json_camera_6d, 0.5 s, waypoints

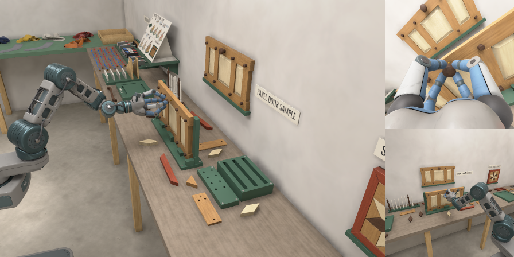R -148 -131 1568, 93 -16 33, 4 94 34, 25, tips 0 -22 156, 20 0 158, 0 21 157, -23 0 157. Base. Camera 888, 2 -87 -49
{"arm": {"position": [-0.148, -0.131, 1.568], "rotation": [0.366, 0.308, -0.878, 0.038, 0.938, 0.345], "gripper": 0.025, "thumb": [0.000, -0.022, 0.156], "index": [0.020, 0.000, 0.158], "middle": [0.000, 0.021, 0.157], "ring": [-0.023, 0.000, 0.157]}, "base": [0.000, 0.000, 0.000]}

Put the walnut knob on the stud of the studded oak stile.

{"arm": {"position": [-0.137, -0.133, 1.571], "rotation": [0.355, 0.171, -0.919, 0.091, 0.972, 0.217], "gripper": 0.010, "thumb": [0.000, -0.007, 0.149], "index": [-0.010, 0.002, 0.139], "middle": [-0.001, -0.009, 0.138], "ring": [0.007, 0.002, 0.140]}, "base": [0.000, 0.000, -0.001]}
